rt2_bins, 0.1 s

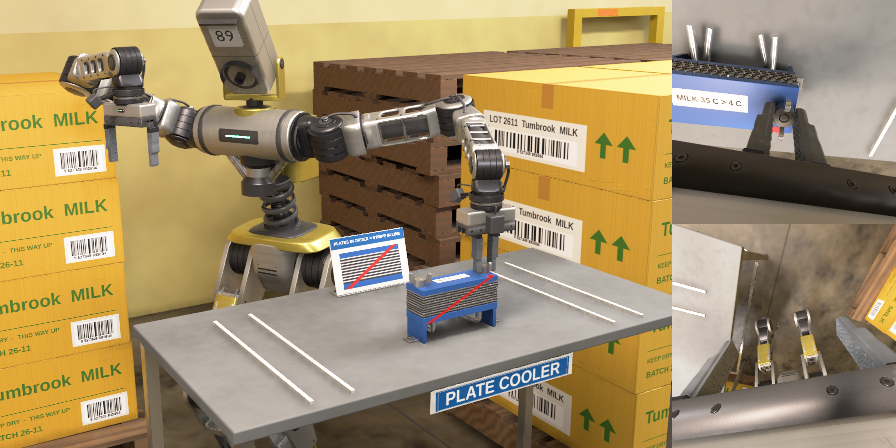R 397 -69 328, 0 0 -100, 0 -100 0, 110. L 164 657 126, 0 0 -100, -81 59 0, 21. Base. Camera 1770 1291 658, -82 -51 -25, -52 85 -2

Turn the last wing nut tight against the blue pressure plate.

0 128 128 128 128 128 128 0 128 128 128 128 128 128 126 128 128 128
